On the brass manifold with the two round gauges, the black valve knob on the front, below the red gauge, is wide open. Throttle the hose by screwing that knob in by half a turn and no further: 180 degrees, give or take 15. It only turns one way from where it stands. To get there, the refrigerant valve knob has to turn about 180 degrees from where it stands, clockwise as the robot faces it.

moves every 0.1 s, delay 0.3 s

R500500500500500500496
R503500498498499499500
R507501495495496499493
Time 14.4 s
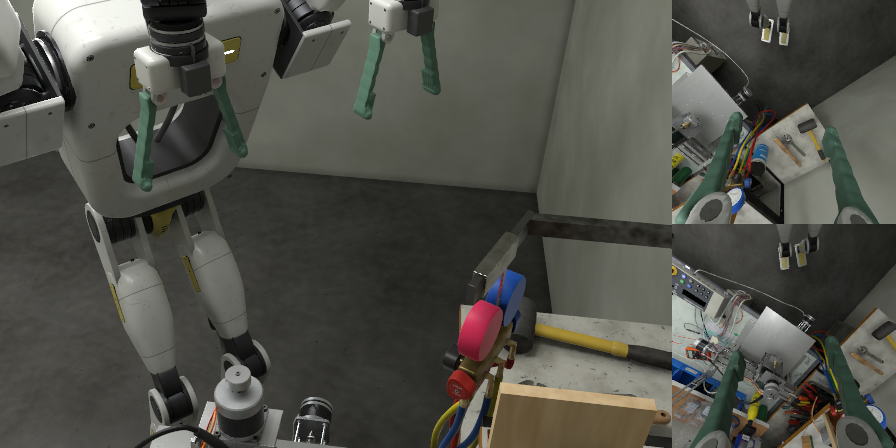C536 R455637465500600500580500561124e383563478 L526640518500600500580500561124e534564591

R512501491492493498500
R517502488488491497496
R520502486486489496500
R521502485485488496497
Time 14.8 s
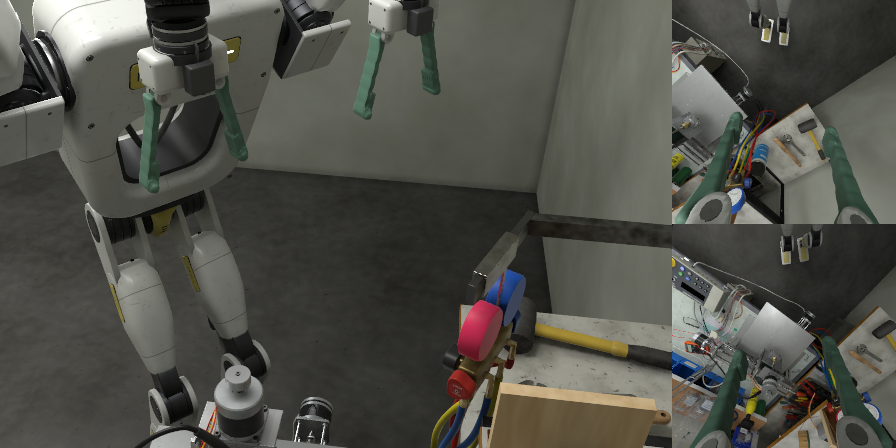C536 R458638462502600494576503565116e384563478 L526640518500600500580500561124e534564591

R521502484485488496500
R522502484486488497496
R523502485486488497500
R523503485485488498496
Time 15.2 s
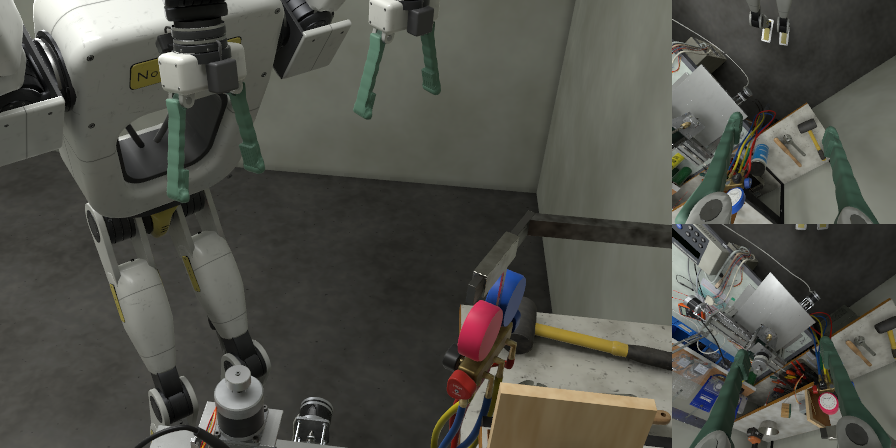C536 R466639456510596474565514575109e386562480 L526640518500600500580500561124e534564591

R523504485485488498500
R522503485486488498496
R522504485486488499500
R523504484485488499496e511506496
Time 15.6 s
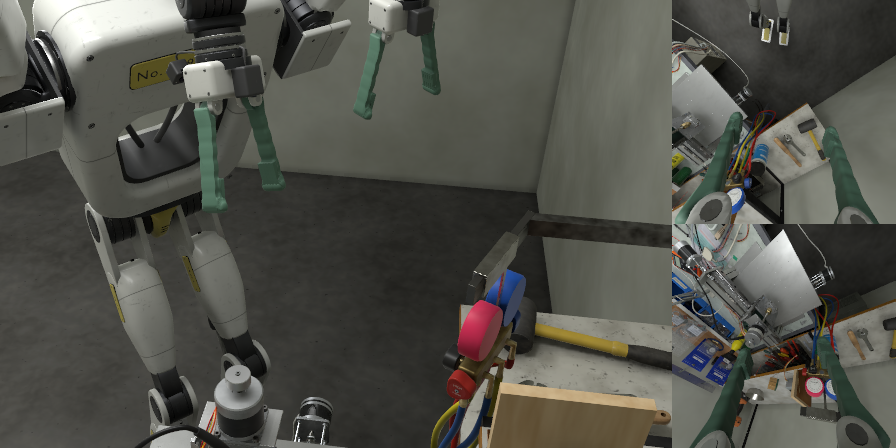C536 R476640449518588457551529581101e390562481 L526640518500600500580500561124e534564591

R523505485485488499500e512508493
R524505485485489499497
R524505485485489499500
R523507486485489500496e514513490
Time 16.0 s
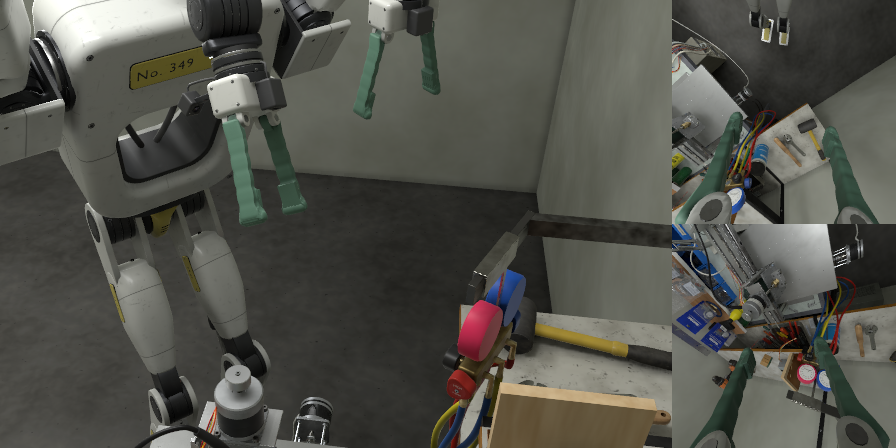C536 R486642443528577443537546581093e394565479 L526640518500600500580500561124e534564591

R523507486484489500500e514516488
R524508486484489500496e514516488
R524508486484489500500e513518486
R524508488485489500496e513521483
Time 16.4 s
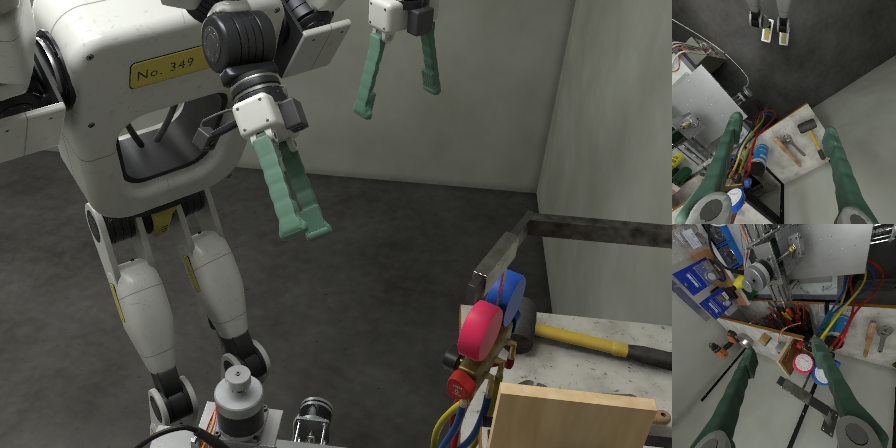C536 R496644437538564433524563573086e401570476 L526640518500600500580500561124e534564591

R523512489485489500500e513522484
R523511489484489499496e512521486
R522514490484489499500e511522486
R522514491484489499496
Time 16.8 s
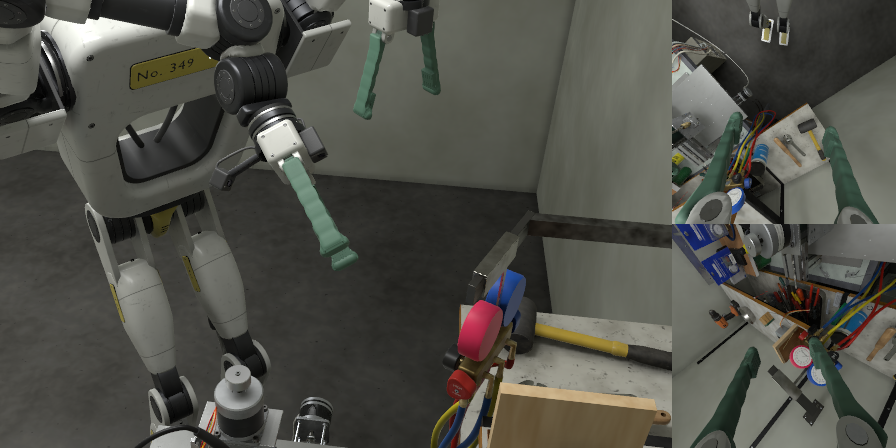C536 R506648431549548427513579560078e406578470 L526640518500600500580500561124e534564591

R521516492484489500500e509522487
R520517494484489499497e505527482
R518518495485489499500e499528479
R516520496485489499500e497525482
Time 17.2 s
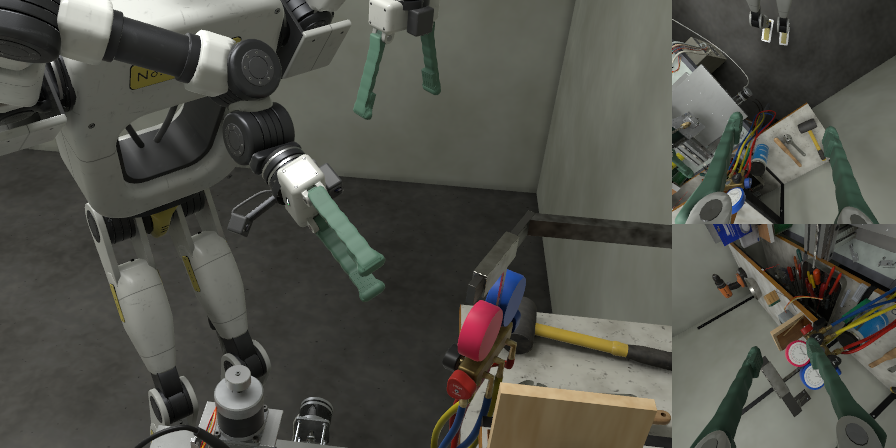C536 R516654427560531426505591542070e411587465 L526640518500600500580500561124e534564591

R514519498486490499496e500518489
R511520501488491499500e505511496
R509515502489491499496e511500506
R506513502491493499500e515496512
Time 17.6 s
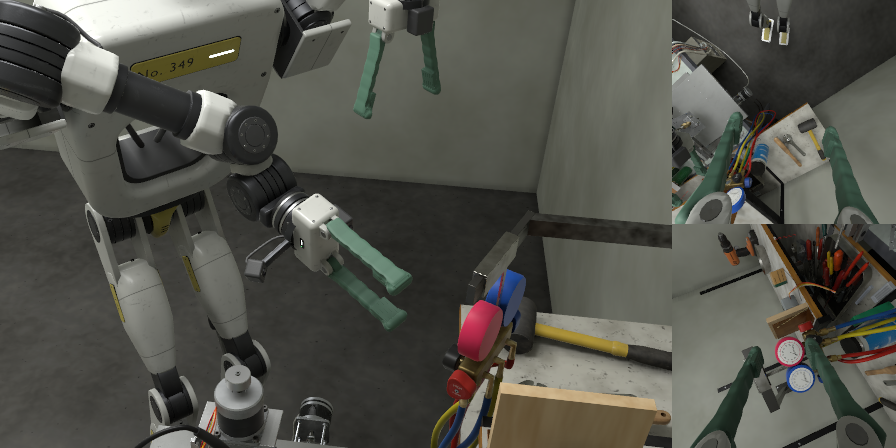C536 R523663425571515431500598522063e412598458 L526640518500600500580500561124e535565590

R505511502494494500496e512501507
R504507502495495500500e503509497
R503510502496495500500e496518488
R502509501496495499500e491526482
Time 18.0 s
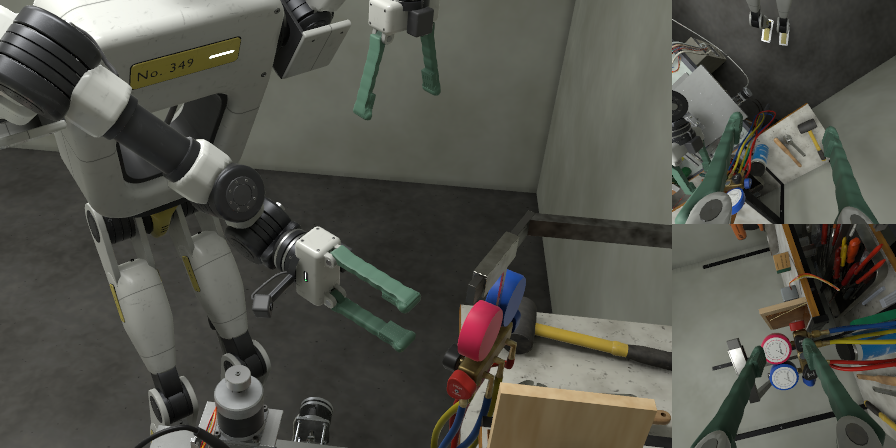C536 R526668426578505437500600508055e417599460 L526640518500600500580500561124e534564591

R504510501496496499500e496528483
R507516501496497500500e505528490
R511519502e509526495
R512513499e507521496
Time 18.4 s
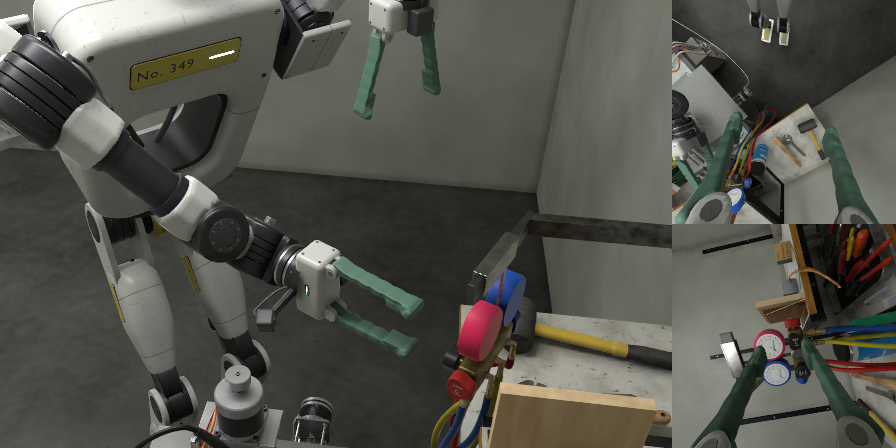C536 R527673426581501441500600502055e414609453 L526640517500600500580500561124e534564591

R509505496e502514496
Re500507497
hold
hold
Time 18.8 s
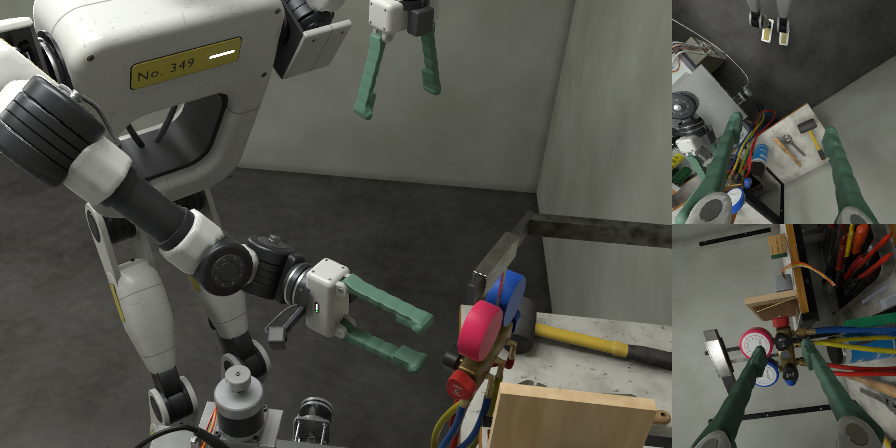C536 R532678426582500442500600500055e415618451 L526640518500600500580500561124e534564591

hold
R506500497500499500500e499507497
R512500492e496515494
R516500488500498500500e495521492
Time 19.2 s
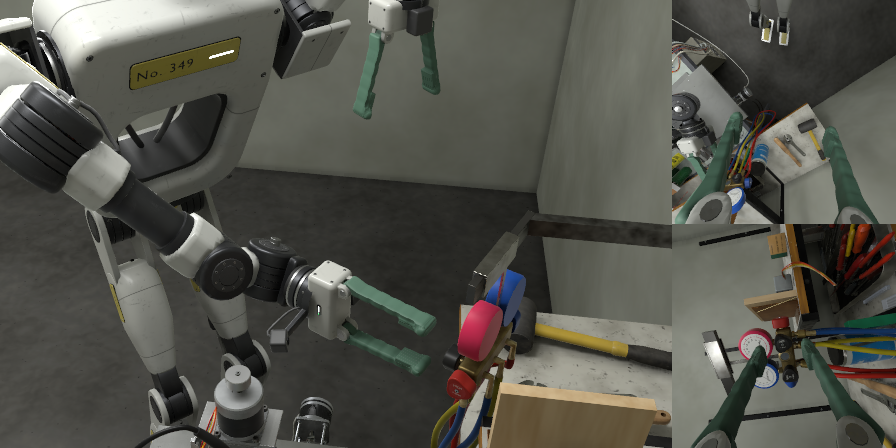C536 R532678426582500443500600500055e415618451 L526640518500600500580500561124e534564591

R517499488e498520494
R514499491e498516496
R509500495e499513497
R504500498
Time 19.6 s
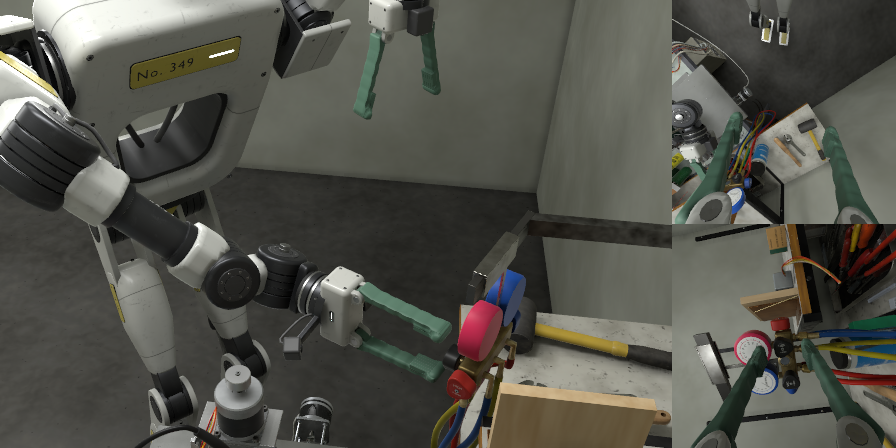C536 R538678421583500444500600500055e414626448 L526640518500600500580500561124e534564591

hold
hold
R500500500500500499460
R500500500500500499460
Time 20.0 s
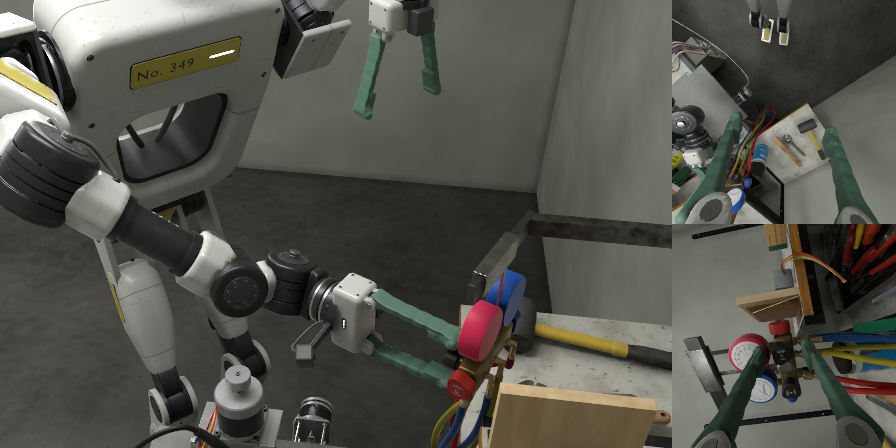C536 R540678420583500444500600500055e413629448 L526640518500600500580500561124e534564591

R500500500500500500460
R500500500500500500460
R500500500500500500468
hold
